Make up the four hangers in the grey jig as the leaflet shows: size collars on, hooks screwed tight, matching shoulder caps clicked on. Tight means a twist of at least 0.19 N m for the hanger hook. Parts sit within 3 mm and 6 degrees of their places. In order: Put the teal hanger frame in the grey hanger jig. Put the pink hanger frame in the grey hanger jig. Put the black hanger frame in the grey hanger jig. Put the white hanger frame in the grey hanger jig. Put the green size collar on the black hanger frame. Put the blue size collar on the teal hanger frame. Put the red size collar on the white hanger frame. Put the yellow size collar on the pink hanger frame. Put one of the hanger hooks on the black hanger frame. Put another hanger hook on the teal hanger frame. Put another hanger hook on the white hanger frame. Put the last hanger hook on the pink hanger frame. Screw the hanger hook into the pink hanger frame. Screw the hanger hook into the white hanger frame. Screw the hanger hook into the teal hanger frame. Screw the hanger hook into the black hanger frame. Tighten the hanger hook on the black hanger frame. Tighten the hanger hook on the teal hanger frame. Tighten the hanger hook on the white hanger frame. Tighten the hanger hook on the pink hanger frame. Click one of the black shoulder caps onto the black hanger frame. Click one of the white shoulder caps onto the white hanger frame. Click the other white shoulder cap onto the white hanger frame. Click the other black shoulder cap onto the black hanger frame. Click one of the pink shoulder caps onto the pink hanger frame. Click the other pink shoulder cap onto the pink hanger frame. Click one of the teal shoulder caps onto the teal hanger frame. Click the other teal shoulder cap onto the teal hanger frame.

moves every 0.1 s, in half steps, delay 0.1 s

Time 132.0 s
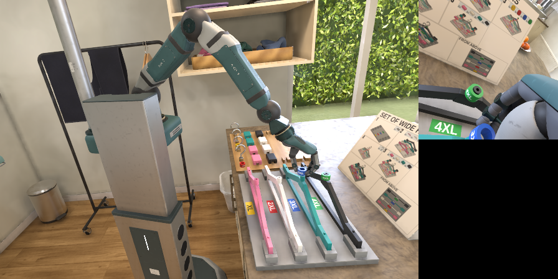C523 R569611421500600503589501455019t516528624i521561626m503562626e490490452

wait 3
R503504499501502498500
R503508499501504498500t499509498i500494498m501497498
R502508501501502498500
R500508500
R500508500
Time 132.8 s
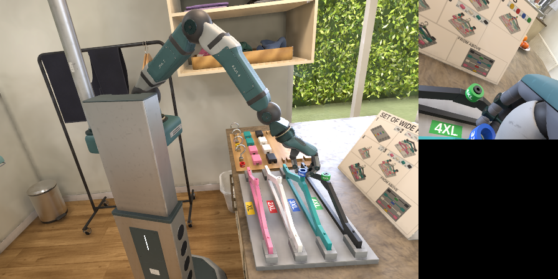C523 R570612421502600504589500454019t516527624i521561626m504562625e491491451

R500508500
R500506500
hold
hold
R499508502
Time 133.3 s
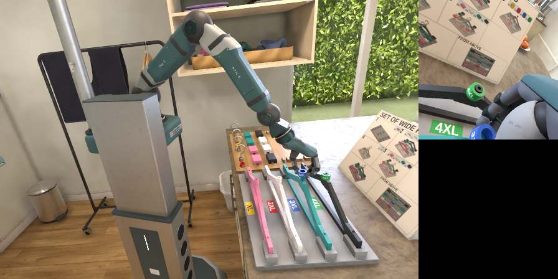C523 R570613421502600504589500454019t515527625i522560625m504562625e492491451

R499514502501500503500
R499520502502500505500
R500524500502500505500
R500522500502500505500t501509498i500497500
R500514500i500497499m500496499
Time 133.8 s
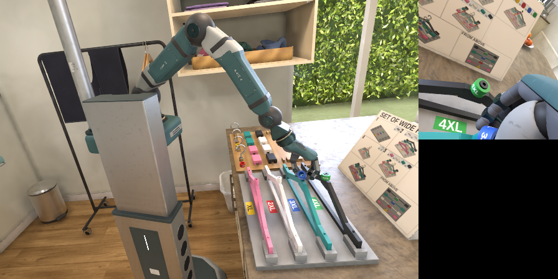C523 R570616421499600505589503454013t516531624i521557624m504562625e493493451

R500506500501500503500t500504499i499496499
Ri499496498m500498500
Rt500501500i500498499m500499500
Ri500499500
Rt499501500m500499500
